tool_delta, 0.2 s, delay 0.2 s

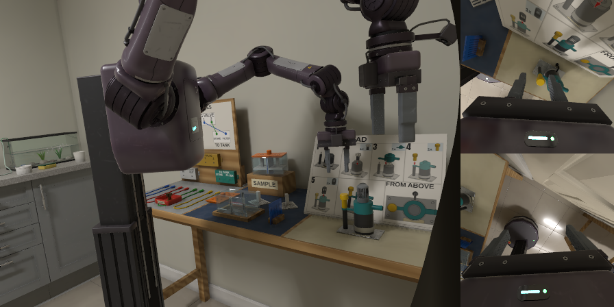R 265 66 524, 0 100 0, -11 0 -99, 110. L 320 226 971, 0 100 0, 96 0 -27, 42. Base. Camera 412, -1 15 99, 100 10 0

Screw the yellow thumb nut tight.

R500498500500500500500 L571478486500500500501 B500500500
